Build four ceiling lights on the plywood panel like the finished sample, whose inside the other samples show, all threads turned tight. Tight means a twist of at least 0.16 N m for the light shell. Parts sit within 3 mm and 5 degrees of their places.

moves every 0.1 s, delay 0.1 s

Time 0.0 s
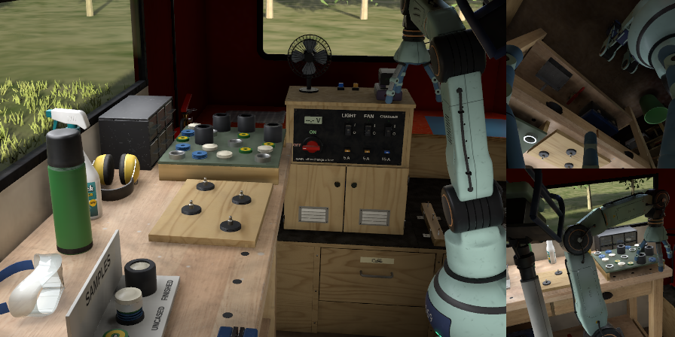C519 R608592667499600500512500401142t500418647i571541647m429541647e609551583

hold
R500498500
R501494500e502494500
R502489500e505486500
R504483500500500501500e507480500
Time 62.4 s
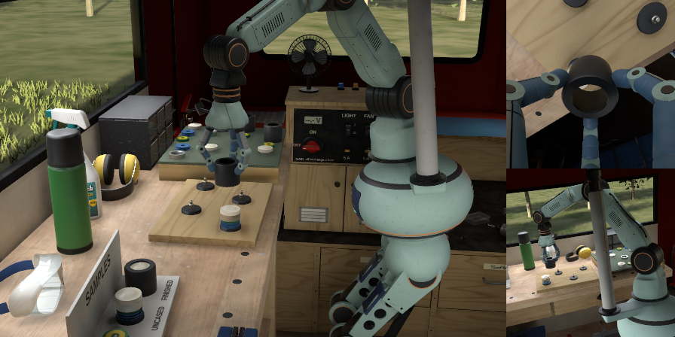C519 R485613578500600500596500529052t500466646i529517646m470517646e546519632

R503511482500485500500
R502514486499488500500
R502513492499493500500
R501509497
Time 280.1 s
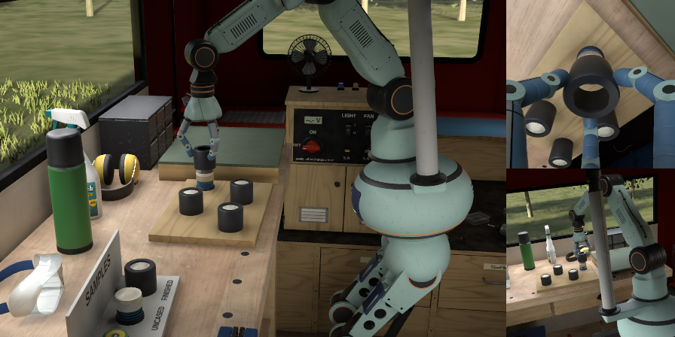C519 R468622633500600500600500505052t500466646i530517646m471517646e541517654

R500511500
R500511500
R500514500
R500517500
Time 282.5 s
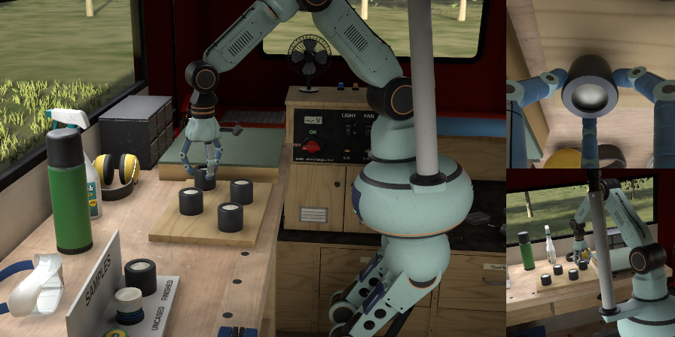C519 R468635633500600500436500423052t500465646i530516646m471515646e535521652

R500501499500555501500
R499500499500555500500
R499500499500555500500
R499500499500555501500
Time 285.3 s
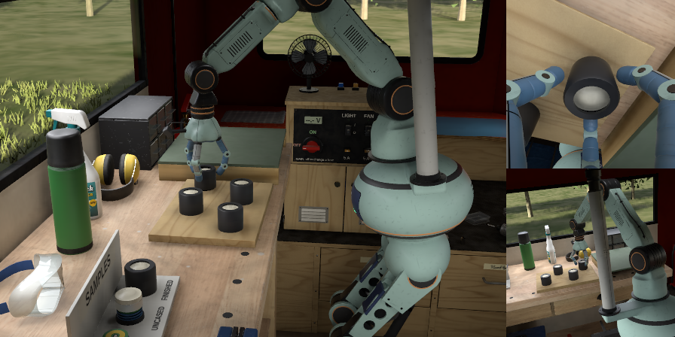C519 R468635632500600500518500598063t500460647i534519646m466520647e535521652

R500500500500445500500
R500500500500445499500
R500500500500445499500
R500500500499446499500
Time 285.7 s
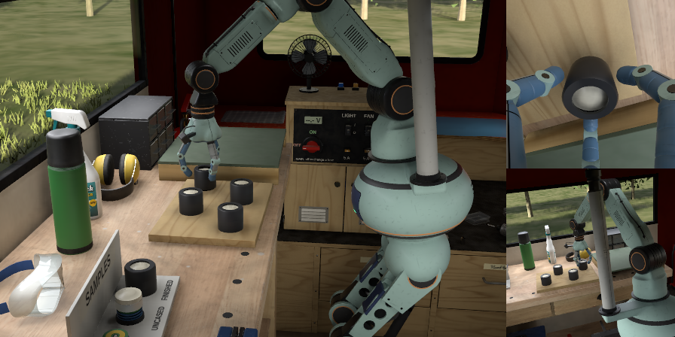C519 R468635632500600500439500579063t500460647i534519646m466520647e535521652

R500500500499446500500
R500500500500446500500
R500500500500445500500
R500500500500445499500
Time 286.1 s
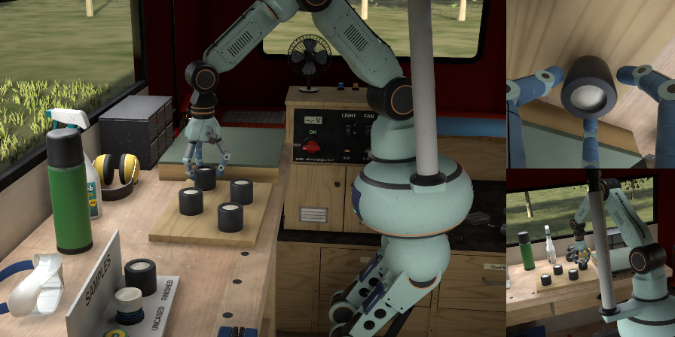C519 R468635632500600500400500509063t500460647i534519646m466520647e535521652

R500500500500446499500
R500500500500446500500
R500500500500445500500
R500500500500444500500
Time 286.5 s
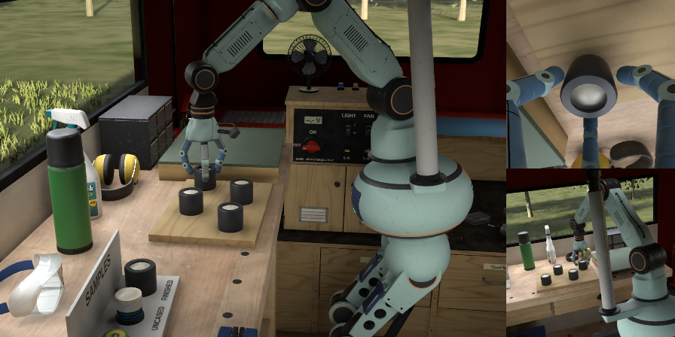C519 R468635632500600500426500432063t500460647i534519646m466520647e535521652

R500500500500446500500
R500500500500445500500
R500500500500445500500
R500500500500445499500
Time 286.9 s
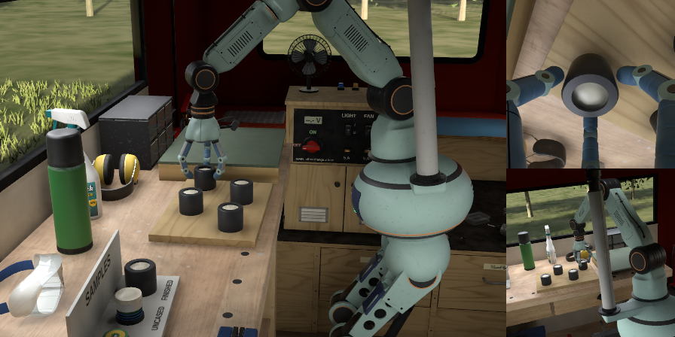C519 R468635632500600500501500400063t500460647i534519646m466520647e536521652

R500500500500445499500
R500500500500444500500
R500500500500445500500
R500500500500445500500t500505500i496498500m505498500
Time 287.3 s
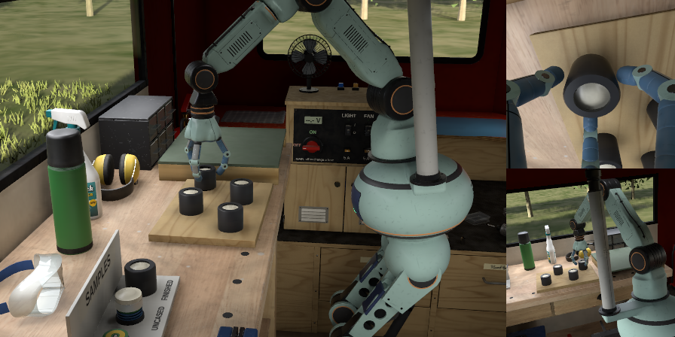C519 R468635633500600500575500434063t500460647i534519646m466520647e535521652

R500500500500446500500
R500500500500449500500t500505500i496498500m504497500
R501501500500468500500t500505500i501500500m504497500
Rt500505500i501500500m501500500
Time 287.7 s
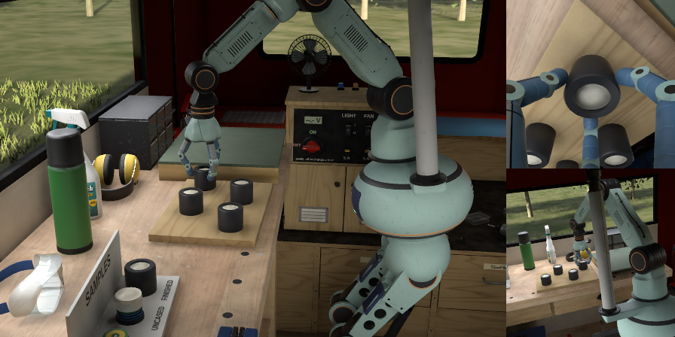C519 R468635632500600500600500503056t500465647i532519647m469517647e535521652

Rt500502499i497498499m503499499
R501501501500500500500t500507498i490494498m509496497
Rt500511496i485491495m515492494
Rt500513496i485491495m517491494
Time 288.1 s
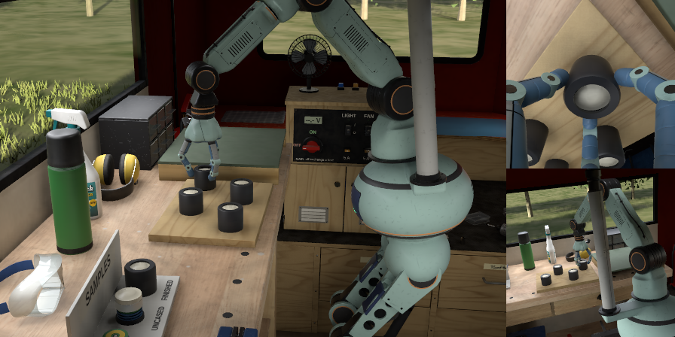C519 R468635633500600500600500507053t500466647i531518646m470516646e535521652

R501500500500504500500
R501500500500523500500m516492495
R500500500500544500500
R500500500500553500500i485493496
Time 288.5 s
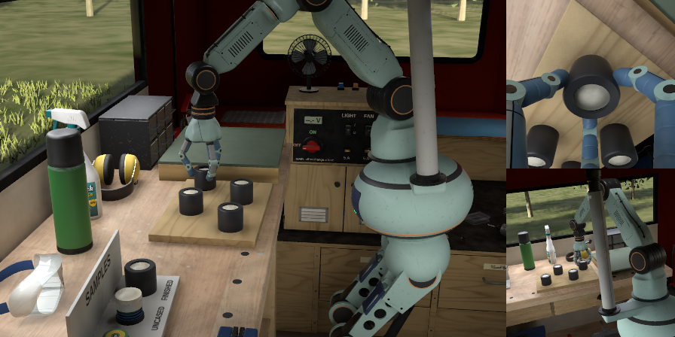C519 R468635632500600500600500492052t500466646i531517646m471516646e536521652

R501500500500554500500
R501500500500555500500
R501500500500555500500
R501500500500555500500
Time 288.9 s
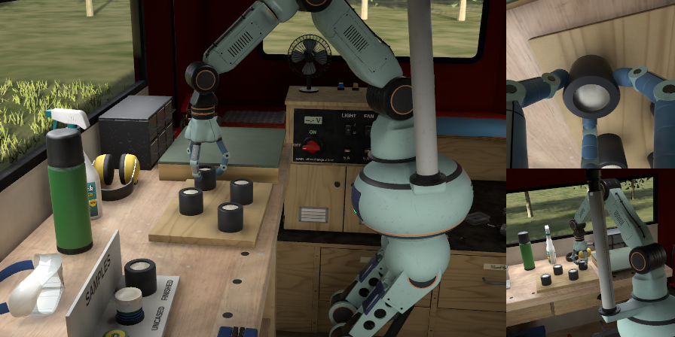C519 R468635633500600500554500416052t500466646i531517646m471516646e535521652

R501500500500554500500
R501500499500554500500
R501500499500554500500
R501500499500555500500
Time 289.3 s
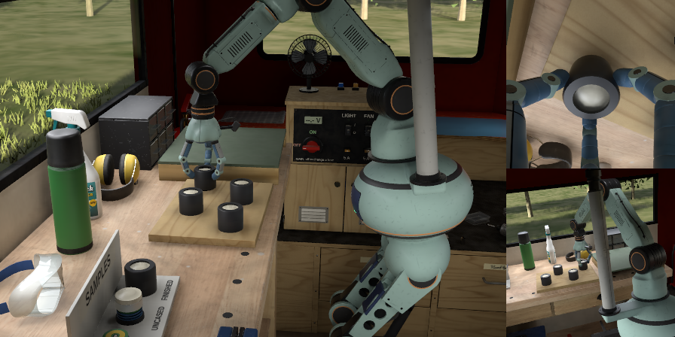C519 R468635633500600500484500401052t500467646i530517646m470516646e535521652

R501500499500556501500
R501500499500555501500
R500499498500555500500
R500499498500555500500
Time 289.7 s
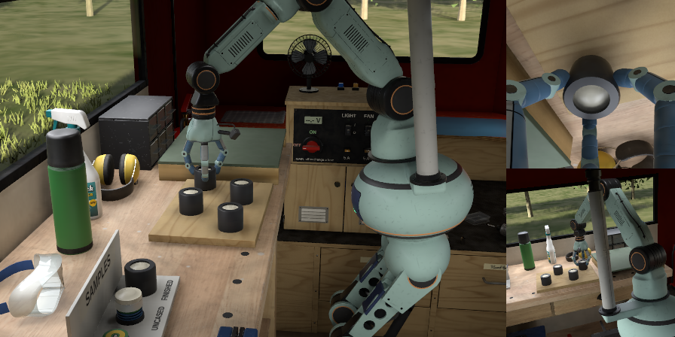C519 R469635633500600500411500454052t500467646i530518646m470516646e536521652

R500500499500555500500
R500499499500554501500
R499499499500554501500
R499499499500555500500
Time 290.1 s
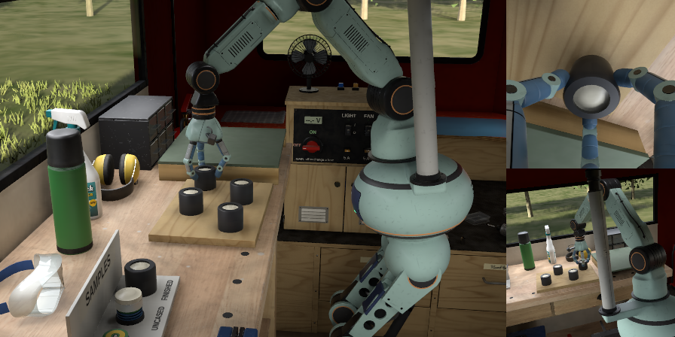C519 R469635633500600500403500524052t500467646i530518646m470516646e536521652

R499499499500555500500
R499499499500555501500
R499499499500555501500
R499499500500555500500
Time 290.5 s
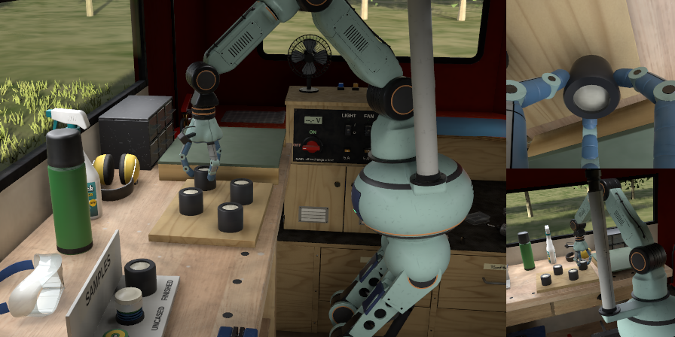C519 R469635633500600500463500593052t500467646i530518646m470516646e536521652

R499499500500555500500
R499499500500554500500
R500499500500555500500
R500499500501555500500m516490494
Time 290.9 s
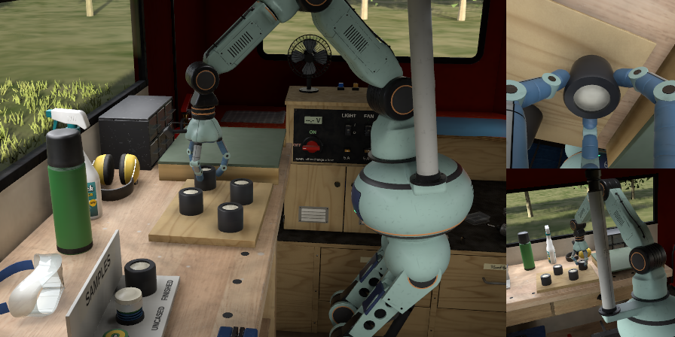C519 R469635633500600499544500590052t500467646i530518646m470516646e535521652

R500499500501551500500t500509497i489494497m512493496
R500499500500532501500t500503499i496498499m504498499
R500499501500511501500t500499500i501501500m499501500
Rt500497500i502502500m497502500
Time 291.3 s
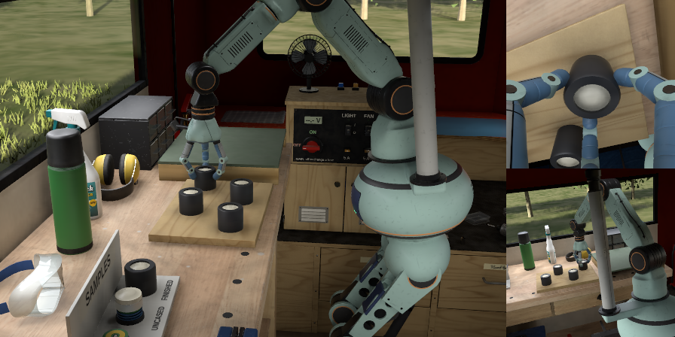C519 R469635632500600500586500550054t500466646i531518647m470516647e535521652

Rt500496500i504503500m496502500
Ri503502500
Rt500497500i502501500m498501500
Rm499501500
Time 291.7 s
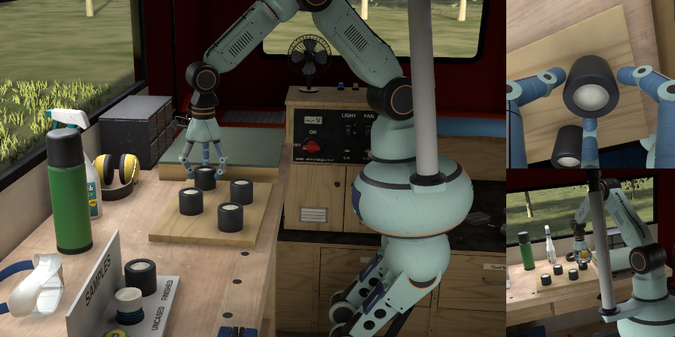C519 R468635633500600500587500550062t500462646i534520647m466518647e536521652

R500500499500496499500
R500500500500477499500t500499500m500501500
R500500500500456500500
R501500500500447500500
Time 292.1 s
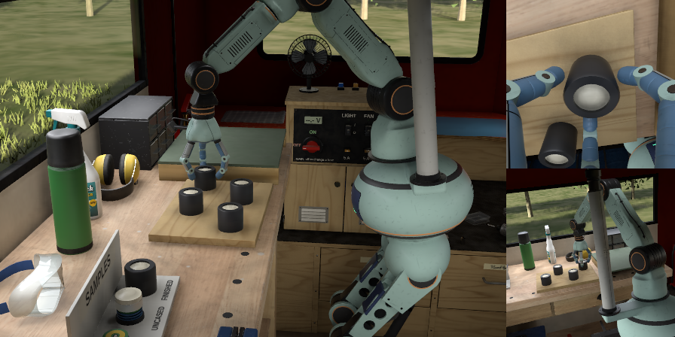C519 R468635633501600500578500562063t500461646i534520647m466519647e535521652

R501500500500446500500
R500500500500445500500
R499500500500445499500
R500500500500445499500
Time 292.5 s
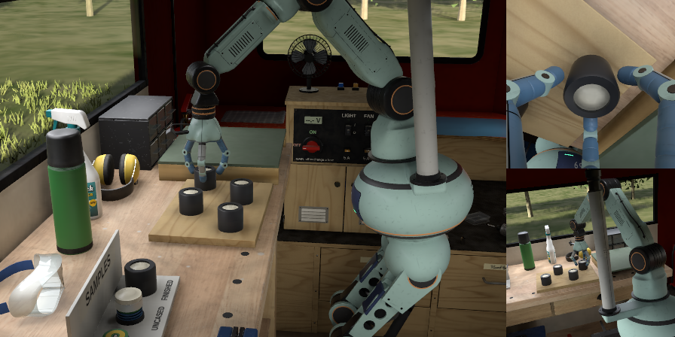C519 R469635633500600500498500600064t500460646i534520647m466519647e536521652

R500500500500445499500
R500500500499445500500
R500500500499444500500
R500500500500445500500
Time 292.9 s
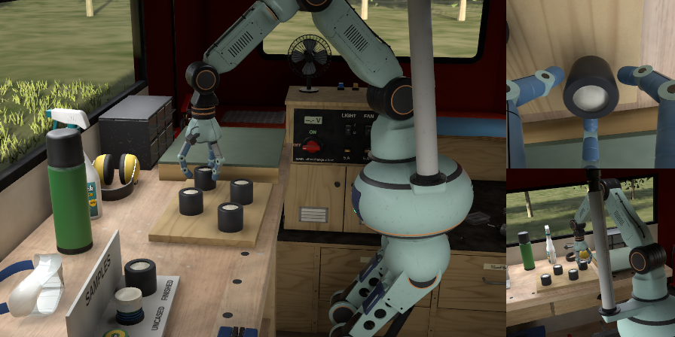C519 R469635633500600500424500566064t500460646i534520647m466519647e536521652

R500500500500445499500
R500500500500445499500
R500500500500446500500
R500500500500446500500
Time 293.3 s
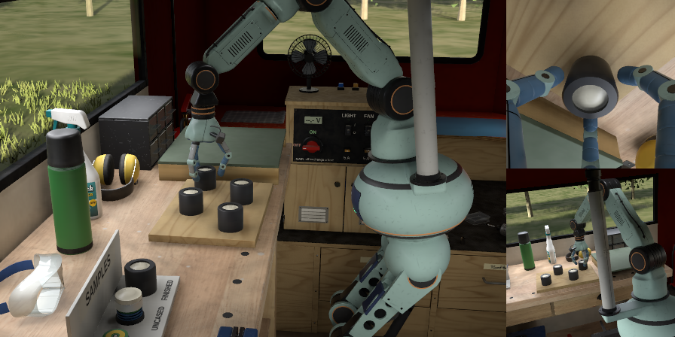C519 R469635633500600500401500488064t500460646i534520647m466519647e535521652

R500500500500445500500
R500500500500445500500
R500500500500445500500
R500500500500446499500
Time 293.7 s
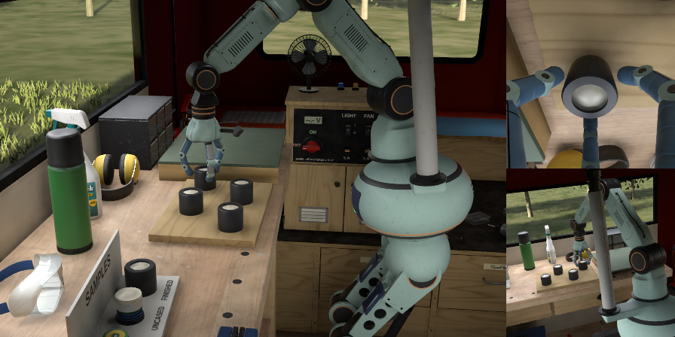C519 R469635633500600500442500418064t500460646i534520647m466519647e536521652

R500500500500445499500
R500500500500446500500
R500500500500445500500
R500500500500445500500
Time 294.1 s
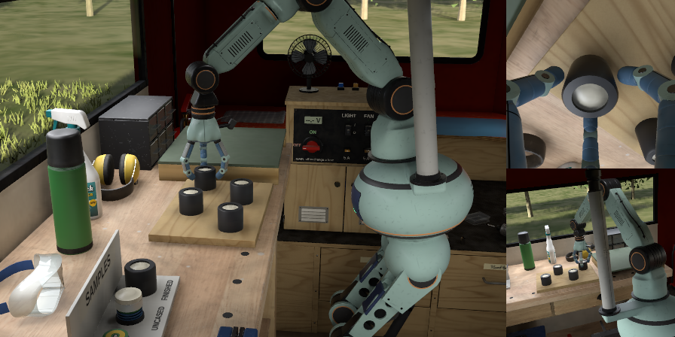C519 R469635633500600500520500402064t500460646i534520647m466519647e535521652

R500500500500444500500
R500500500500446500500
R500500500500445500500t500505500i496497500m505498500
R500500500500445500500
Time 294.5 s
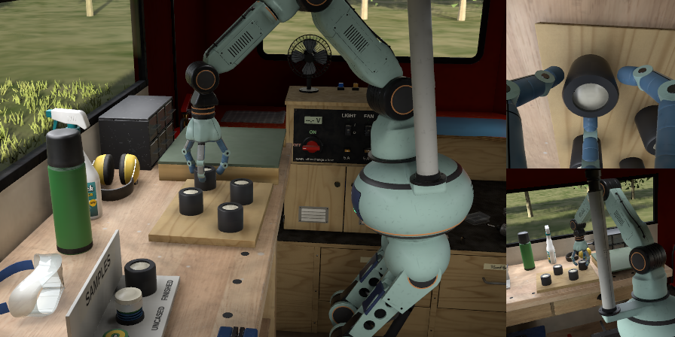C519 R469635633500600500586500449064t500460646i534520647m466519647e535521652

R500500500500448500500t500505500i496497500m504497500
R500501500500468500500t500505500i496497500m504497500
R500502500t500499500i500499500m504497500
Rt500502499i497497499m504498499
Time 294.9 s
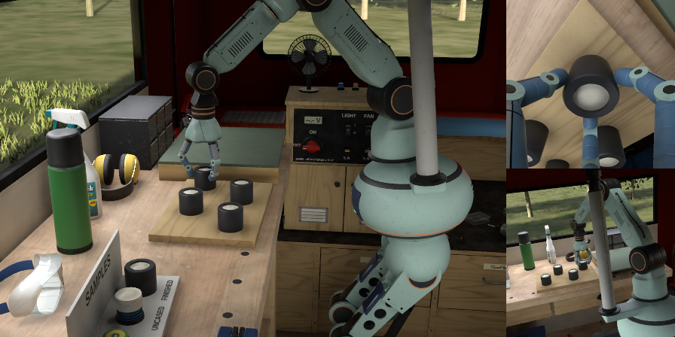C519 R469635633500600500600500507055t500465647i531518647m470517647e535521652

Rt500507498i491494497m510495497
Rt500513497i485491495m515492495
Rt500513496i484491494m516492494
R500501500500504500500
R500501500500523500500
R500500500500543500500
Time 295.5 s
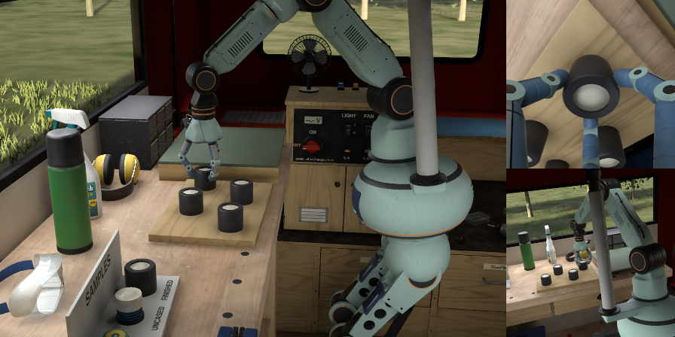C519 R469635633500600500600500505052t500466646i530518646m472517646e535521652

R500500500500553500500t500512497i484491495
R500500500500555500500
R500500500500556500500
R501500500500556500500
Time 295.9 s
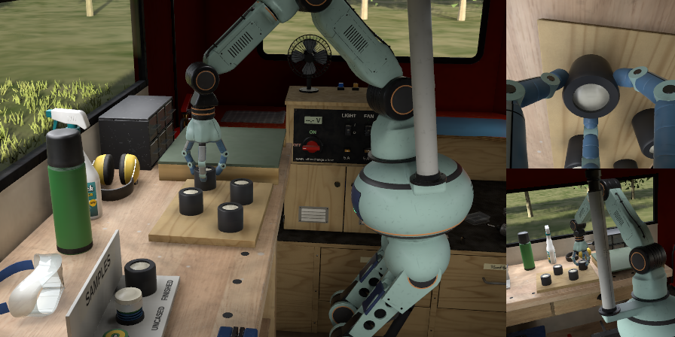C519 R468635633500600500578500437052t500466646i530517646m472517646e535521652

R501500500500555500500
R501500500500554500500
R501500500500554500500
R501500500500555500500
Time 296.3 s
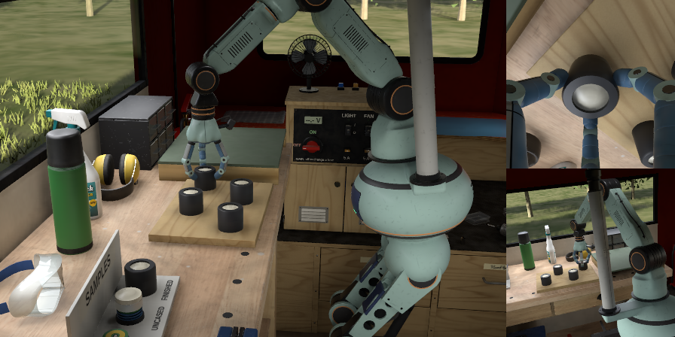C519 R468635633500600500506500400052t500466646i530517646m471516646e535521652

R501500500500554500500
R501500499500555500500
R501500499500555500500
R501500499500556500500
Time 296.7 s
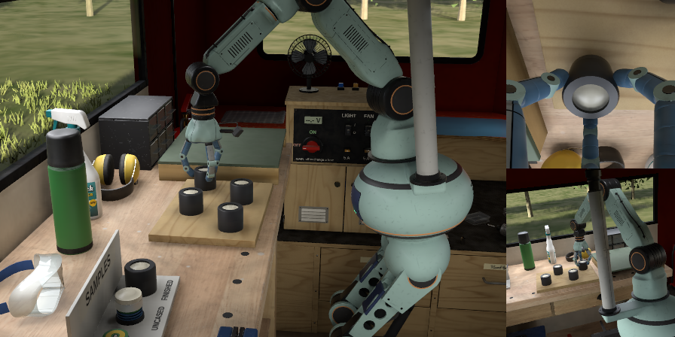C519 R468636633500600500430500428052t500466646i530518646m471516646e535521652

R501500499500555500500
R500500499500554500500
R500500499500555501500
R500500499500555501500
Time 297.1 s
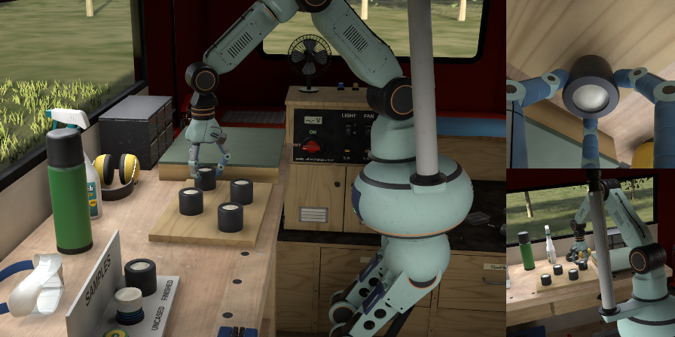C519 R469636633501600500400501504052t500466646i530518646m471516646e535521652

R500500499500556500500
R500500499500555500500
R500499499500554501500
R500499499500555501500
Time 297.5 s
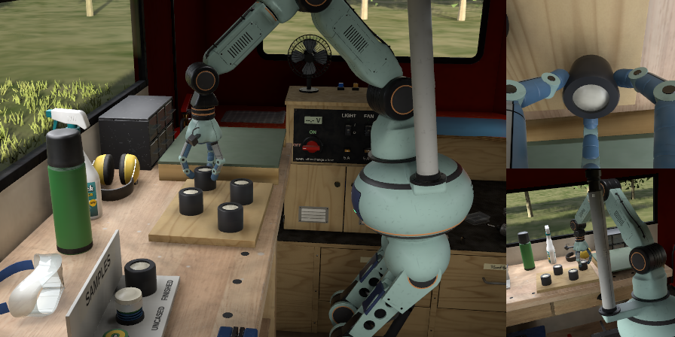C519 R469636633500600500436501577052t500466646i530518646m471517646e535521652

R499500499500555500500
R499500499500556500500
R499499499501554500500i485490495m515490495
R499499500501554500500
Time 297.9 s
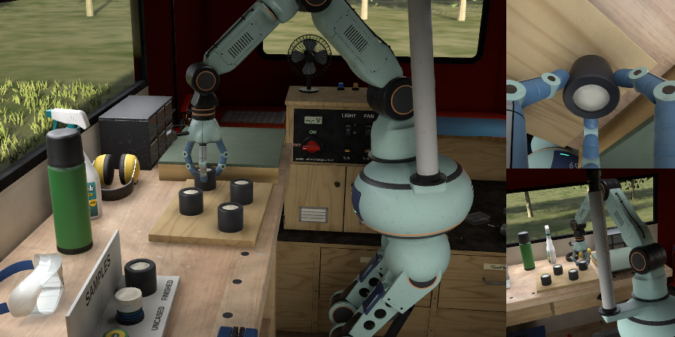C519 R469636633500600500504500600052t500467646i530518646m471517646e535521652

R500499500500554501500
R500499500500551501500t500509498i489492497m512493496
R500499500500532500500t500503499i496497499m504498499
Rt500499500i501501500m499501500
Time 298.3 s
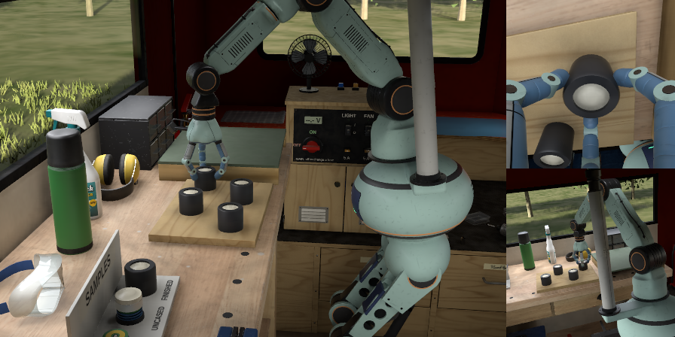C519 R469636633500600500575500566052t500466646i530518647m471517647e535521652

Rt500497500i502502500m497502500
R500500500500500500500t500496500i503503500m495502500
hold
Rt500497500i501501500
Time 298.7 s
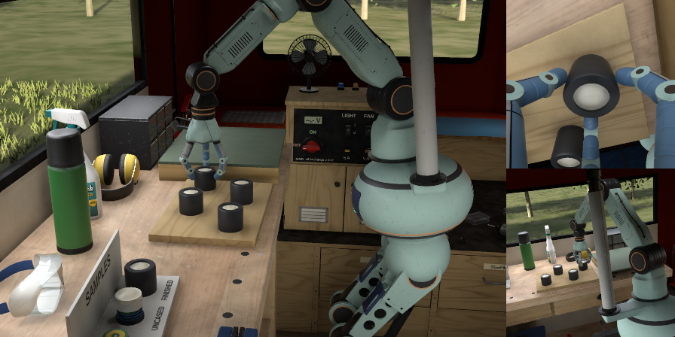C519 R469635633500600500587500550059t500463647i533520647m469519647e535521652

Ri501500500
R500500500500497500500
R500500500500479500500
R500500500500461500500
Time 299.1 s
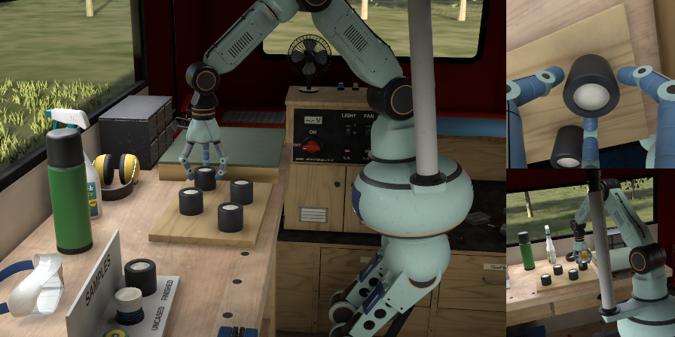C519 R469636633500600500586500552063t500460647i534521647m466519647e535521652

R500500500500453500500
R500500500500451500500
R500500500500451499500
R500500500500451499500
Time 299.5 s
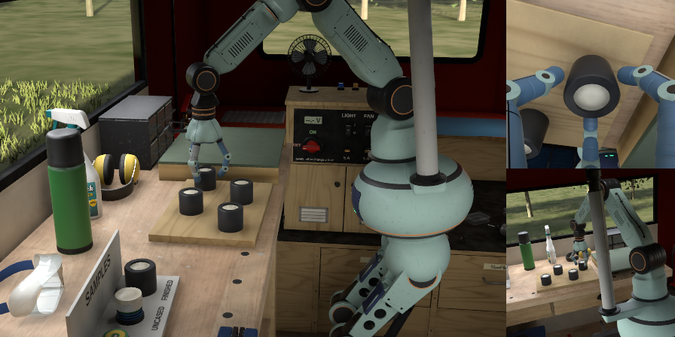C519 R469636633500600500536500593064t500460647i534520647m466519647e535521652

R500500500500451500500
R500500500500452500500
R500500500500452500500
R500500500500451500500t500505500i496497500m505497500
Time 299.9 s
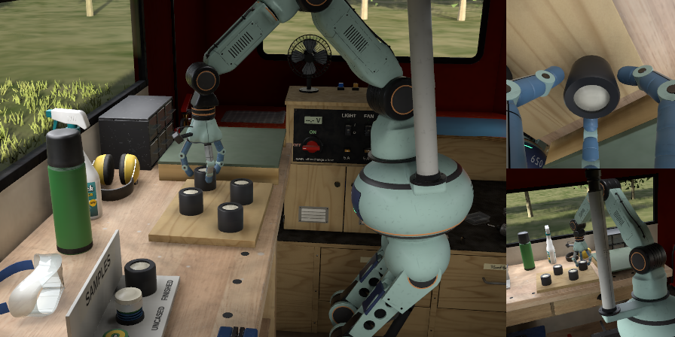C519 R469636632500600500463500593064t500460647i534520647m466519647e535521652

R500500501500451499500
R500500500500454499500t500505500i495497500
R499501500500471500500t500505500i495497500m500501500
Rt500505500i499499500m500501500
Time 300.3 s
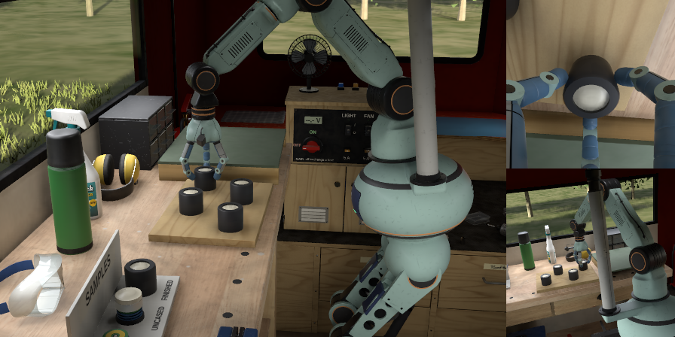C519 R469636633500600500410500545056t500465647i531518647m468517647e535521652

R500501500t500504499i495497498m508497498
Rt500509497i489493496m515493496
Rt500512496i484490494m519490494
R500500500500503500500t500512496
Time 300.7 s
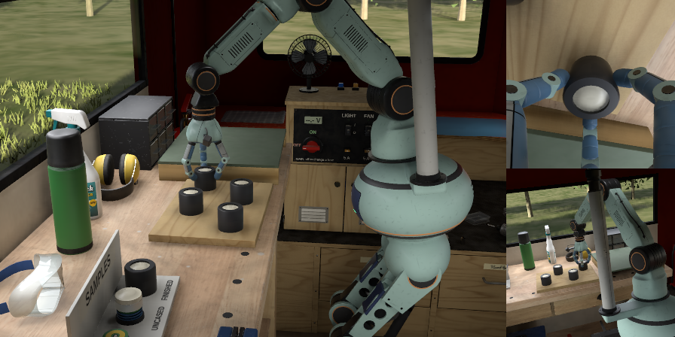C519 R469636633500600500407500537053t500467647i530517646m469517647e535521652

R500500500500520500500m517491494
R499500500500538500500
R499500500500546500500i484492494
R500500500500547501500
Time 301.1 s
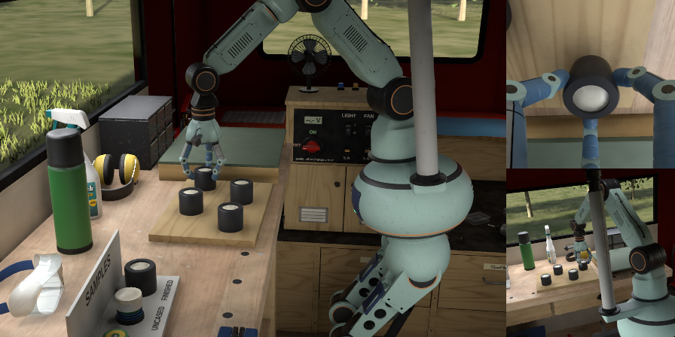C519 R469636633500600500428500569052t500467646i530516646m470517647e535521652

R500500500500549501500
R500500500500548500500
R500500500500548500500
R500500500500547500500i483493495m516490494
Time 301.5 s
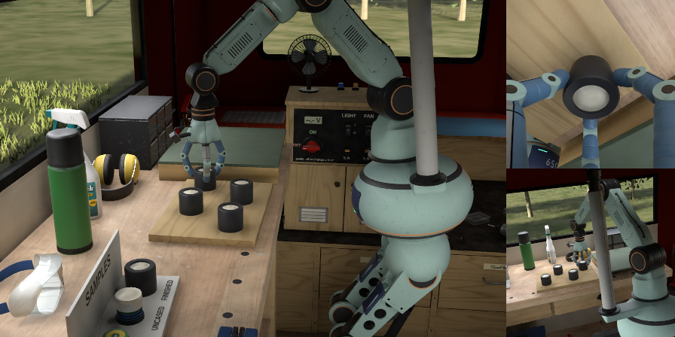C519 R469636633500600500492500600052t500467646i530517646m470517647e535521652

R500500500500548501500
R500500500500545501500
R500500500500528500500i482494494m514488494
hold
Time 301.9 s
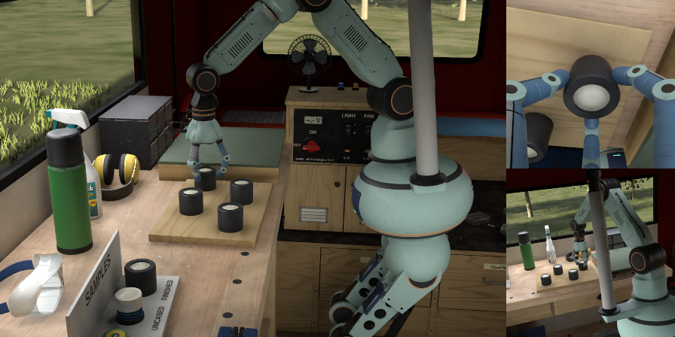C519 R469636633500600500555500583052t500467646i531515647m472518646e535521652

Ri480497494
Ri480498494m512486495
Rt500509497i485498496m510491496
Rt500503499i495499499m503496499
R500500500500502500500t500499500i501500500m499500500
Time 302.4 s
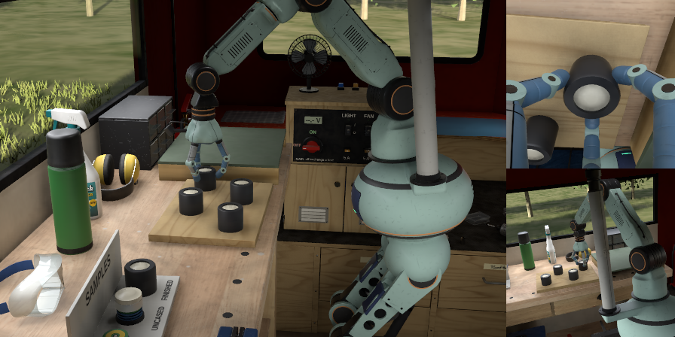C519 R469636633500600500557500582052t500467646i532515647m472519646e535521652

Rt500497500i503501500m497501500
Rt500495500i504503500m496502500
hold
Rt500497500i501502500m497501500
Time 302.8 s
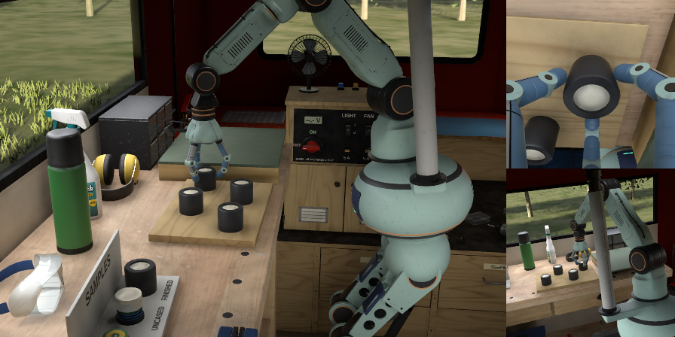C519 R469636633500600500559500581060t500462646i535517647m469520646e535521652

Ri499502500m498500500
R500499500i499502500
R500494500m499499500
R500487500t500494500i504504500m494502500
R501477500t500486500i511507500m488506500
